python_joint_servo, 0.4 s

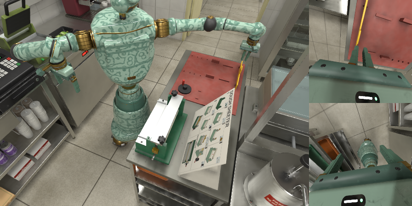R joints 120 77 -85 121 -126 142 -137, 360 -358 1140, 0 0 -100, -77 -64 0, 110. L joints 117 82 -108 38 130 -115 -48, 324 764 1022, 0 -2 -100, -67 -74 2, 14. Torso joints 322. Base. Camera 1132 -193 1780, -62 23 -75, 34 94 1
right.servo_j([2.095, 1.339, -1.483, 2.117, -2.205, 2.476, -2.395])
right.gripper.move(0.110)
left.servo_j([2.048, 1.431, -1.890, 0.667, 2.261, -2.005, -0.839])
left.gripper.move(0.014)
torso.move(0.322)
base.move(0.000, 0.000, 0.000)

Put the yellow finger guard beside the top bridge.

right.servo_j([2.096, 1.338, -1.484, 2.116, -2.206, 2.477, -2.396])
left.servo_j([1.951, 1.408, -1.903, 0.614, 2.277, -1.890, -0.946])
